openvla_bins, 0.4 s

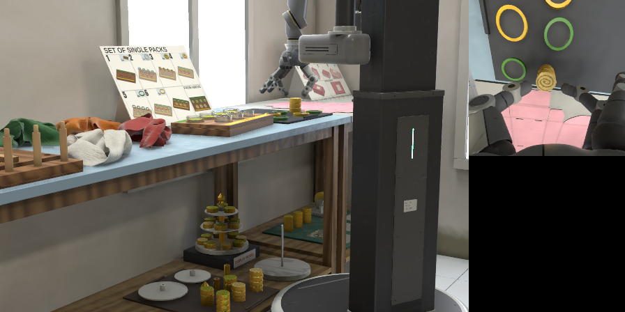R 231 -238 2536, 1 99 17, -86 -8 50, 53, tips 0 -39 164, 30 124 157, 0 37 164, -30 124 158. Base. Camera 277, -1 -99 -17

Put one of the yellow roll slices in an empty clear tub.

128 139 130 128 128 128 74 128 129 127 128 128 128 128 123 126 128 128 128 128 128 128
